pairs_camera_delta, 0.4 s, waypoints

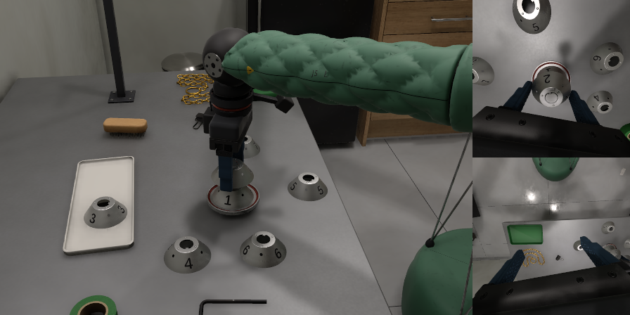R 156 -381 1036, 1 84 54, 27 52 -81, 110. L -7 23 866, 0 84 54, -23 53 -82, 74. Camera 556, -1 -84 -54

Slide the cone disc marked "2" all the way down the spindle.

R: position x=+0 y=+0 z=+0 rotation rx=+0.1 ry=+0.0 rz=+0.0 | L: position x=+0 y=+2 z=+2 grip=-3
